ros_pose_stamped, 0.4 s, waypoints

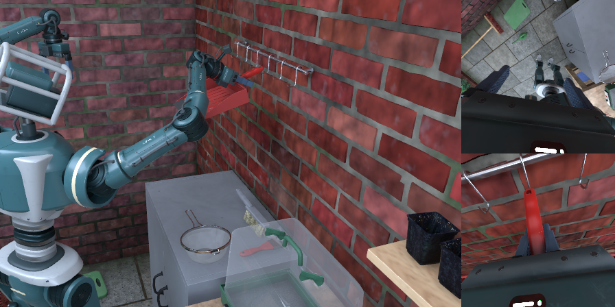R 597 -470 1472, 65 -65 -39, -71 -71 1, 22. L 387 228 1460, 0 0 -100, 0 -100 0, 110. Camera -785 -998 1844, 84 36 -41, 40 -91 3
right_pose: {position: {x: 0.5968, y: -0.4704, z: 1.4723}, orientation: {x: 0.771, y: -0.318, z: 0.508, w: 0.214}}
right_gripper: {position: 0.0220}
left_pose: {position: {x: 0.3872, y: 0.2282, z: 1.4603}, orientation: {x: -1.000, y: 0.000, z: 0.001, w: 0.000}}
left_gripper: {position: 0.1100}

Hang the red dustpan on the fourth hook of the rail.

right_pose: {position: {x: 0.5946, y: -0.4675, z: 1.4659}, orientation: {x: 0.774, y: -0.320, z: 0.504, w: 0.212}}
right_gripper: {position: 0.0005}
left_pose: {position: {x: 0.3863, y: 0.2291, z: 1.4604}, orientation: {x: -1.000, y: 0.000, z: 0.000, w: 0.000}}
